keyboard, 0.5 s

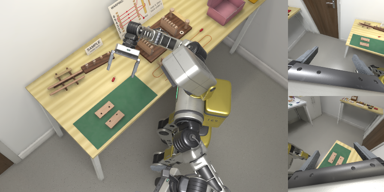R -34 1185 737, -27 55 -79, -95 -30 12, 110. L 80 1096 214, -73 64 23, 48 26 84, 110. Base. Camera 1557, 6 89 46, 100 -6 0

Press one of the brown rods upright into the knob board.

B 22 0 0.0
